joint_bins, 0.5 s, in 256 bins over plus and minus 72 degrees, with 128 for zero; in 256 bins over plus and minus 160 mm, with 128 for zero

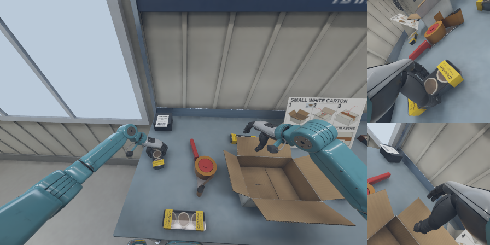R joints 17 49 -10 125 40 -73 24, 470 -298 204, 17 3 -99, 97 17 17, 77, tips 15 2 125, 21 93 126, 4 93 125. L joints 44 25 -45 68 74 -65 -57, 513 147 27, 0 0 -100, -26 97 0, 52, tips 15 -13 125, 21 -79 125, 4 -80 125. Torso joints 405. Base. Head 0 42. Camera 122 0 619, 74 0 -67, 0 -100 0

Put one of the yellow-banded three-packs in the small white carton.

128 128 128 128 128 128 128 206 128 128 128 128 128 128 128 128 128 133 134 130 144 128 117 142 97 127 134 131 128 125 129 128 128 129 128 128 128 128 128 128
